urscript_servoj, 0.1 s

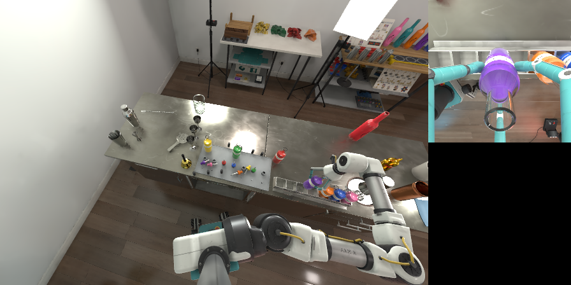R joints 96 118 -99 97 -93 86 -56, 212 -659 181, 1 1 -100, -82 -57 -1, 50, tips 0 -32 199, 27 16 200, -27 16 199. Torso joints 532. Base. Camera 36 -28 1140, 49 -8 -87, -17 -98 -1
servoj([1.6681, 2.0646, -1.7272, 1.6925, -1.6251, 1.4999, -0.9693])
rq_move(182)
set_thumb([0.000, -0.032, 0.199])
set_index([0.027, 0.016, 0.200])
set_middle([-0.027, 0.016, 0.199])
set_torso([0.532])
set_base([0.000, 0.000, 0.0000])

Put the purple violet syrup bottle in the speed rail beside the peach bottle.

servoj([1.6688, 2.1141, -1.7251, 1.6367, -1.6303, 1.4986, -1.0738])
rq_move(204)
set_thumb([0.000, -0.020, 0.196])
set_index([0.011, 0.007, 0.195])
set_middle([-0.011, 0.006, 0.195])
set_torso([0.534])
